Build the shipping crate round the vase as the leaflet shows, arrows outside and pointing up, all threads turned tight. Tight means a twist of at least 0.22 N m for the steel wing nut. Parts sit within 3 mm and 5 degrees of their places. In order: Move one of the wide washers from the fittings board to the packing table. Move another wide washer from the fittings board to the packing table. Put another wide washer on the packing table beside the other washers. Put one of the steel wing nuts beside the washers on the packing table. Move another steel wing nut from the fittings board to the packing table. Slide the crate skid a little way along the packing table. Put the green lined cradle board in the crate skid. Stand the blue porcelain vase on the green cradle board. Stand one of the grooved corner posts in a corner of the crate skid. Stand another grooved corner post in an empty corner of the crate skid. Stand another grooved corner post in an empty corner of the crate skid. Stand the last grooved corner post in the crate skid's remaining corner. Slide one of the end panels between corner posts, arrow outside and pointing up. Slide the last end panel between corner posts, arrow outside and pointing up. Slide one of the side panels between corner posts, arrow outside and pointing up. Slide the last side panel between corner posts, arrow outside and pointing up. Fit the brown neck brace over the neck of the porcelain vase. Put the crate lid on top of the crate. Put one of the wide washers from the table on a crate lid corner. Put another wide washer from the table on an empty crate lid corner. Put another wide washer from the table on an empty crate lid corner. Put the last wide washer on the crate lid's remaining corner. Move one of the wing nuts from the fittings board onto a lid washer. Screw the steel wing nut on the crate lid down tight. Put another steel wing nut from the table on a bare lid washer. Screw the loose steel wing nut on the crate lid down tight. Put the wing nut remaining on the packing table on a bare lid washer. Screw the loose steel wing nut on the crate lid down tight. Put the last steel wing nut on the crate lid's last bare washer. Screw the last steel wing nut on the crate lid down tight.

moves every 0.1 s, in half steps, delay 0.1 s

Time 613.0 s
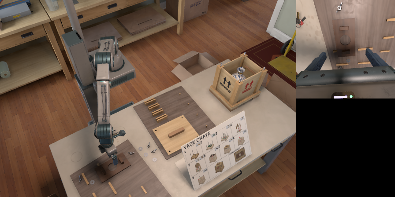C550 R437805401496600498557501418110e436708482

R500560498
R500536498
R500514500
R500504500
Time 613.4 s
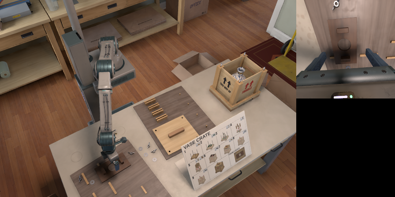C550 R437818400496600498557500418110e436716478

hold
hold
R498510500
R497522503
R494540501
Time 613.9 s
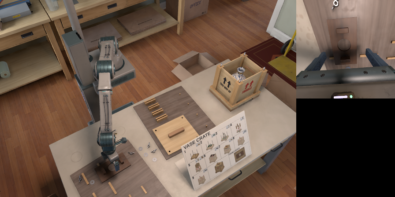C550 R437820400496600497557500418110e436717478

R492552502500500498500
R490560502
R492558502
R496550501500502500500
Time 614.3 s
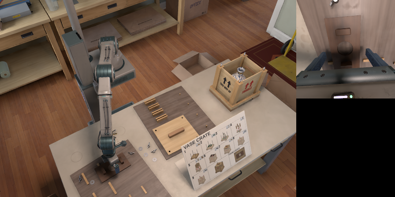C550 R435831401497600498557500418110e434725476

R498538499
R498526499
R500516500
R500508500
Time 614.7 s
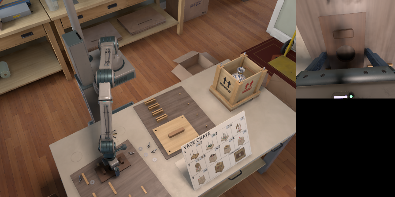C550 R435839400497600498556500417110e434729475

R500502500
hold
R500498500500500500460
R500500500500500500460
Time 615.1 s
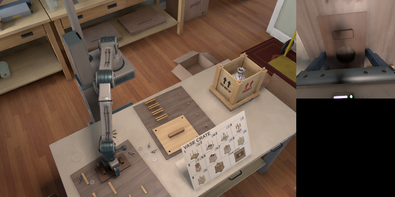C550 R435840400497600498556500417110e434730474

R500500500500500500460
R500500500500500500490
R500500500500500500490
R500500500500500500490
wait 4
R500488500
R500472502
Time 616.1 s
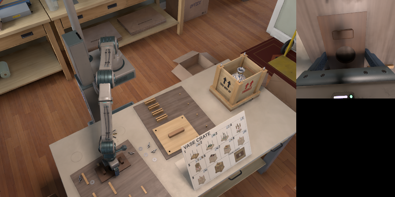C550 R435839400497600498556500417099e434730474

R505448505
R515432511
R534430527
R551440541
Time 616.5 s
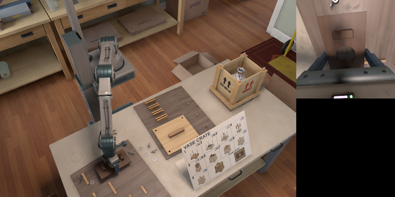C550 R437828402497600497556500417099e435722476

R567450551
R574456558502502500500
R580462562
R585464565501502498500
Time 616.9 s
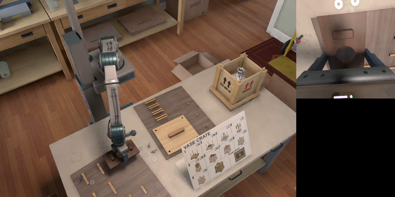C550 R453817414497600498555500417099e445704485

R586464565
R585462565
R584464563
R582466564502502500500
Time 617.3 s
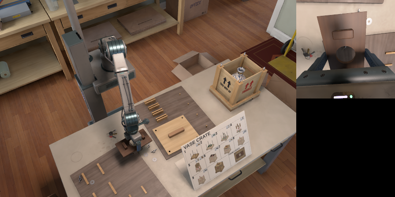C550 R469811426497600498555500416099e452696492

R583466566e545466548
R585464565e544466551
R584464563500502498500e539470550
R582464562
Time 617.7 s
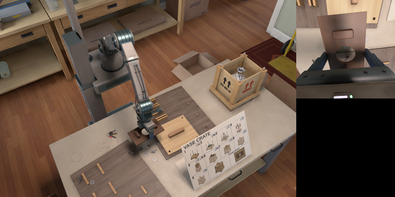C550 R487803439498600499554500416099e461688502

R582464564
R586462565502500500500
R587464567502502500500
R585466565
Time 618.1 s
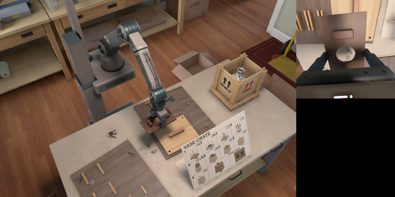C550 R505796453498600499553500415099e469683512

R582464564
R582464564
R584464563501502498500
R586464565
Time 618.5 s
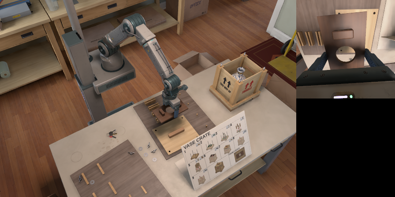C550 R523788466498600499553500415099e475680521

R585464565
R585464565
R584464563500502500500
R584466563
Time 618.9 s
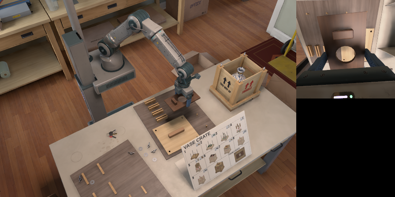C550 R541781480499600500552500414099e481680529

R584466563501502498500
R584464563
R579466560
R572468556
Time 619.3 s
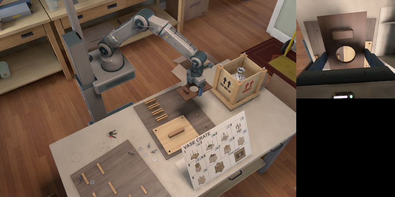C550 R559773493500600500551500414099e488683535

R554478542
R535484526500502498500
R516492513
hold
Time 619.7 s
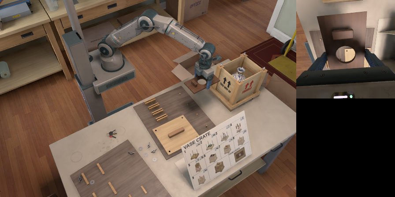C550 R569769501500600500550500413099e493686539

hold
R500500500
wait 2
B503500500
B511500500
